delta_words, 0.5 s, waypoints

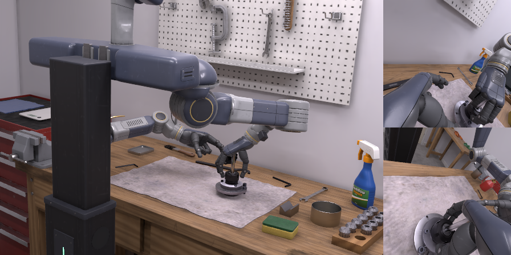R 170 601 1644, 0 100 1, -100 0 6, 53, tips 14 13 124, 24 80 125, 6 81 125, -10 40 66, -22 39 59. L 98 560 1751, 51 47 -72, -81 0 -58, 93, tips 15 7 124, 24 -101 125, 7 -101 125, -10 -40 66, -22 -39 59. Base. Camera 677, 1 26 97, 100 -4 0

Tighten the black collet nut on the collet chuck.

R left 2 away 1 ccw 17 close 21t501509499i500494500m500493500r500500499l500500500 L left 2 away 1t500500500m500500500r500500500l500500500 B500500500
